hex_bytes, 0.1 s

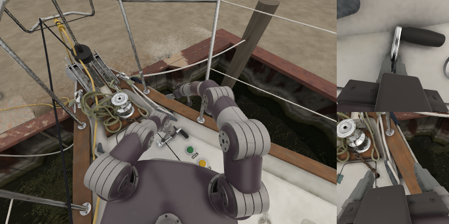R 36 695 618, -48 72 50, 73 0 69, 94. L 51 1038 472, 26 94 22, 65 0 -76, 12. Camera 1059, 0 83 55, 100 0 0

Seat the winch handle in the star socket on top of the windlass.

800800800800800800000800800800800800800FFF
